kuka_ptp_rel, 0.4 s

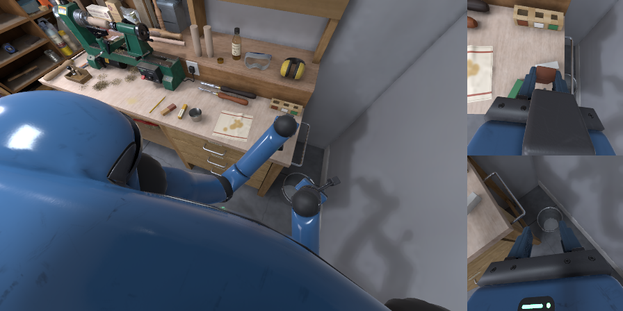R joints -29 -17 140 -34 -91 -138, 411 -173 284, 65 -27 -71, -39 -92 0, 54. L joints -26 19 109 -18 -86 20, 621 29 333, 70 0 -71, 0 -100 0, 35. Torso joints 630. Base. Camera 88 29 902, 43 22 -88, 46 -89 0

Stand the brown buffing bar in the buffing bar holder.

R: PTP_REL {A1 0.11, A2 -0.10, A3 0.08, A4 0.08, A5 0.09, A6 -0.03}
L: PTP_REL {A1 -0.10, A2 0.04, A3 0.01, A4 -0.09, A5 -0.06, A6 0.03}
L: GRIP(25.7)
SET_base({forward 61.9, left 65.1, turn_left 2.19})
